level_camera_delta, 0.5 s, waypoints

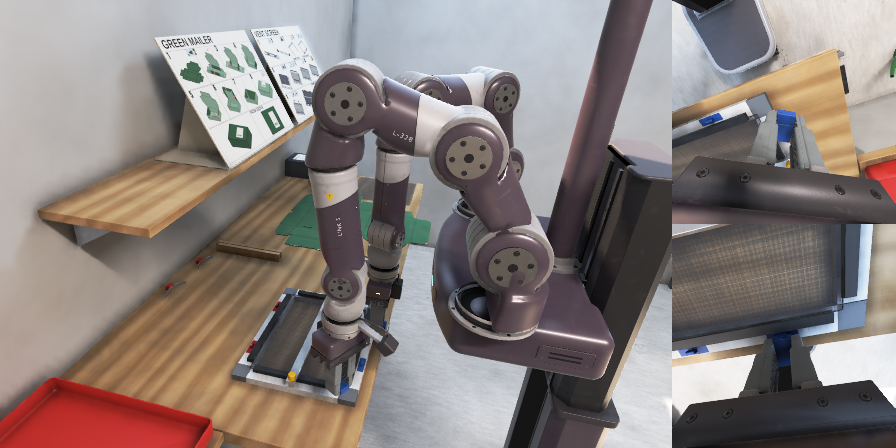R 120 642 821, 0 100 0, 25 0 97, 20. L 30 603 596, 0 100 0, -72 0 -69, 20. Base. Camera 681, 2 44 90, 100 -4 0

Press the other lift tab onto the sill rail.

R500506500500500500480 L500500500500500500480 B500500500
